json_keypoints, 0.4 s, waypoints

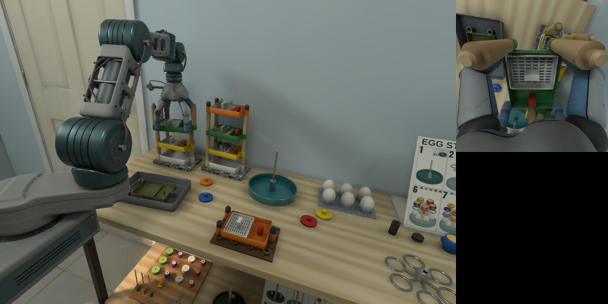R 608 -52 217, 0 0 -100, 87 -50 0, 141, tips 0 -79 159, 81 0 158, 0 81 159, -80 0 159. Base. Camera -196 -565 529, 85 30 -42, 35 -93 4
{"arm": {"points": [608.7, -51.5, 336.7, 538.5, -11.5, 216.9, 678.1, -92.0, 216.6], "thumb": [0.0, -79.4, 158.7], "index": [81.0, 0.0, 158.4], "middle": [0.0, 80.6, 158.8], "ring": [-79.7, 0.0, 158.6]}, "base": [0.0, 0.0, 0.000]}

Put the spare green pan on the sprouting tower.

{"arm": {"points": [645.7, -27.5, 336.5, 589.4, 18.8, 216.4, 701.6, -74.7, 216.5], "thumb": [1.0, -66.4, 160.7], "index": [54.0, 2.0, 161.3], "middle": [3.0, 55.5, 161.8], "ring": [-54.7, 2.0, 160.5]}}
